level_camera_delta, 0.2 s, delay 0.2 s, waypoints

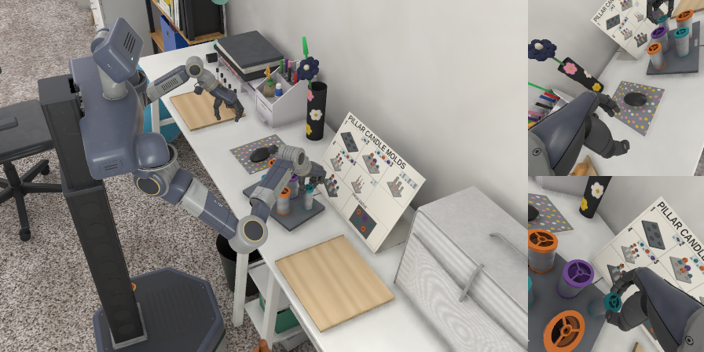R 138 1213 1366, 1 100 -1, 68 0 74, 32, tips 14 23 124, 24 69 125, 7 70 125, -10 43 56, -22 42 51. L -155 1161 1720, 0 100 -1, -100 0 8, 55, tips 15 -12 125, 24 -82 125, 6 -81 125, -10 -40 66, -22 -39 59. Base. Camera 1323, -1 65 76, 100 1 0

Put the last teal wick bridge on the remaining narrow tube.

R500500501500500500486t501509498i499496499m500496499r500500500l500500500 L500500510500500500489t500492500i499509500m500508500r500500500l501499500 B500500500
